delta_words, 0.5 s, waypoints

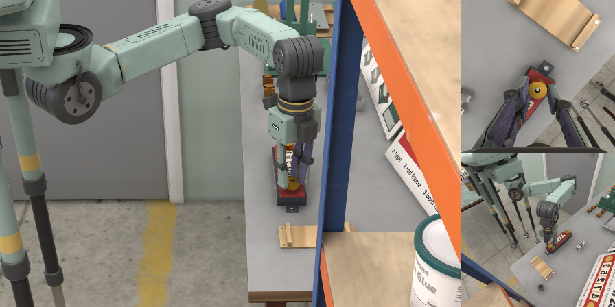R 111 761 1102, 0 100 0, -83 0 -55, 27. Camera 1601, 0 54 84, 100 1 0

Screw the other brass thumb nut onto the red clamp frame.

R down 1 open 15
